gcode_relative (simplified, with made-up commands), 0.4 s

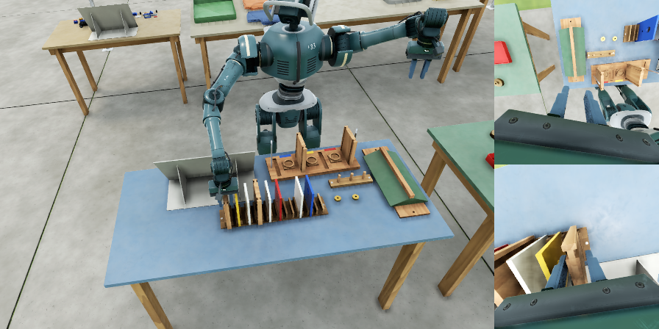R 599 -386 133, 0 0 -100, 1 -100 0, 34. L 431 380 529, 0 0 -100, -30 -95 -1, 30. Base. Camera 1496 -345 1203, -72 5 -69, 12 99 -5

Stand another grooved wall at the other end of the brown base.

T1 G91 G1 X0.4 Y-0.7 Z-0.5 A0.0 B0.0 C0.0 S0.0
